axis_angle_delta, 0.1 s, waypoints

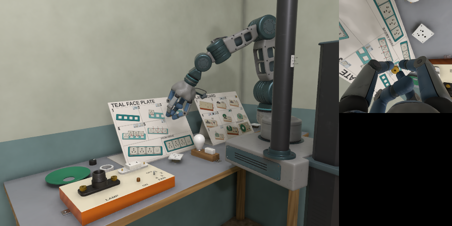R 407 281 214, 44 36 -83, -59 81 4, 15, tips 0 -18 160, 24 0 157, 0 15 158, 24 0 99. Base. Camera -506 765 374, 88 -46 -15, -47 -88 -2

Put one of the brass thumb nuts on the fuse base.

position: -5.6 8.3 -4.5; rotation: -0.22 -0.18 0.96 23.3; gripper: 0.2; thumb: 0.0 0.5 -0.2; index: 0.0 0.0 0.0; middle: 0.0 -0.9 -0.4; ring: 0.0 0.0 0.0
base: 0.0 0.0 0.0
